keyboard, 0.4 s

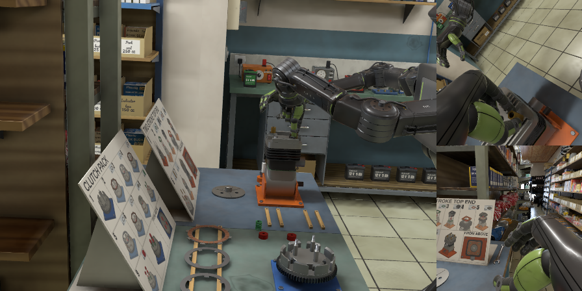R 217 397 1910, -48 62 -61, -85 -49 18, 47, tips 15 16 124, 21 78 126, 4 78 126, -13 78 122, -28 80 109. L 253 389 1566, 0 100 1, -37 1 -93, 1, tips 17 -34 124, 16 -56 125, 6 -44 68, -10 -40 60, -20 -40 54. Base. Camera 611, 1 27 96, 100 -5 0

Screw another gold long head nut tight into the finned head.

L> w1 q1 z8 thumb -1 17 3 index -3 -20 4 middle 0 0 3 ring 0 0 3 little -1 1 3
